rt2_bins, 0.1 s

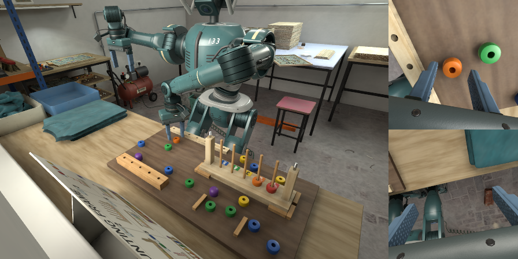R 286 -321 282, 0 0 -100, 0 -100 0, 110. L 323 12 51, 0 0 -100, 87 -50 0, 46. Base. Camera 848 534 530, -66 -53 -52, -61 79 -3

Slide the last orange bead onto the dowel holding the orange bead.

0 128 128 128 128 128 128 0 128 128 124 126 127 128 170 128 128 128
